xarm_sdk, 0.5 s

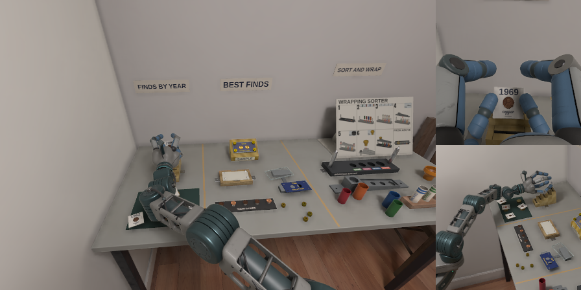R 555 720 951, 82 56 8, 45 -56 -69, 54, tips 0 -36 157, 36 0 157, 0 37 158, -36 0 158. Base. Camera 19 204 1398, 75 38 -55, 45 -89 0
arm.set_servo_cartesian([554.6, 719.8, 950.9, -83.3, -46.1, -60.5])
arm.set_gripper_position(286)
arm.move_thumb(0.0, -35.8, 157.4)
arm.move_index(35.6, 0.0, 157.2)
arm.move_middle(0.0, 37.2, 157.9)
arm.move_ring(-36.2, 0.0, 157.9)
base.move(0.0, 0.0, 0.0)

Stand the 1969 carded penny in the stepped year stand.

arm.set_servo_cartesian([571.3, 725.9, 945.0, -77.5, -44.2, -66.7])
arm.set_gripper_position(202)
arm.move_thumb(0.0, -36.0, 157.4)
arm.move_index(35.7, 0.0, 157.9)
arm.move_middle(0.0, 32.1, 155.9)
arm.move_ring(-33.2, 0.0, 155.9)
